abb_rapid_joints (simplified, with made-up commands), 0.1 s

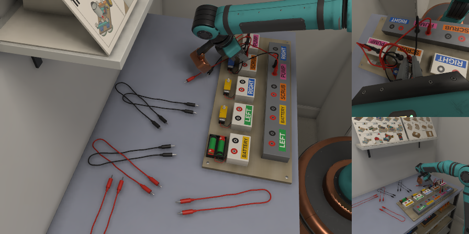R joints 22 10 100 -24 104 -36, 547 -297 83, -64 -17 -75, -26 97 0, 11. Camera 797 587 852, -1 -63 -78, -100 1 0
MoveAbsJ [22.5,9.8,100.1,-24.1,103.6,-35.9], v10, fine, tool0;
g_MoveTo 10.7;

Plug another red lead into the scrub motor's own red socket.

MoveAbsJ [22.5,9.9,100.4,-24.1,103.2,-35.8], v20, fine, tool0;
g_MoveTo 0.0;
